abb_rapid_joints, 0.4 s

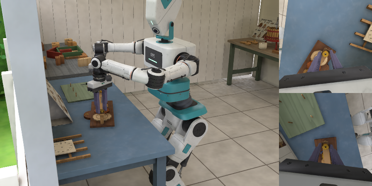R joints 89 36 -77 106 -88 102 -164, 430 -136 95, 0 0 -100, -82 58 0, 37. L joints 91 27 -80 79 -91 101 164, 532 142 95, 0 0 -100, 93 37 0, 37. Torso joints 287. Base. Camera 1038 1618 784, -41 -84 -36, -89 45 -1
T_ROB_R: MoveAbsJ [88.5,35.8,-76.9,106.2,-87.8,101.9,-164.2], vmax, fine, tool0;
T_ROB_R: g_MoveTo 37.0;
T_ROB_L: MoveAbsJ [90.7,26.6,-79.6,78.9,-91.4,100.6,163.9], vmax, fine, tool0;
T_ROB_L: g_MoveTo 36.7;
Set_torso [287.4];
Set_base [0.0,0.0,0.0];

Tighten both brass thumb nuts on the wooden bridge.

T_ROB_R: MoveAbsJ [88.5,35.8,-76.9,106.2,-87.8,101.8,-164.1], vmax, fine, tool0;
T_ROB_R: g_MoveTo 0.0;
T_ROB_L: MoveAbsJ [90.7,26.6,-79.6,79.0,-91.4,100.6,164.0], vmax, fine, tool0;
T_ROB_L: g_MoveTo 0.0;
